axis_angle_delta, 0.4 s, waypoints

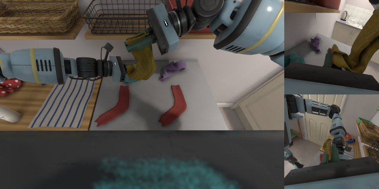R 418 33 394, -22 92 -32, 82 36 44, 4. L 504 17 227, 30 -91 -30, -95 -31 0, 3. Base. Head 0 56. Camera 127 0 575, 56 0 -83, 0 -100 0

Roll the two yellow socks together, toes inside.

right position: 1.8 -0.1 0.7; rotation: -0.46 0.85 -0.27 12.3; gripper: 0.0
left position: -1.1 -0.3 -1.4; rotation: 0.93 0.36 0.00 3.4; gripper: 0.6
base: 0.0 0.0 0.0
head: -0.1 -0.1
